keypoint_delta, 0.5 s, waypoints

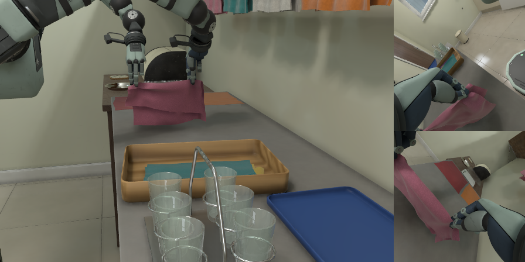R -13 188 1147, 1 100 0, -20 0 98, 0, tips 14 35 106, 21 42 105, 6 41 107, -8 36 47. L -190 189 1115, 0 100 0, -20 0 98, 0, tips 11 -34 105, 18 -35 103, 5 -41 107, -9 -37 47. Base. Camera 342, 0 29 96, 100 0 0

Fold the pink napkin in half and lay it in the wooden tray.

R507541463t503536481i493484492m497483488r500500500 L507541463501500499501500499t506468482i496510495m498518488r500501501 B500500500
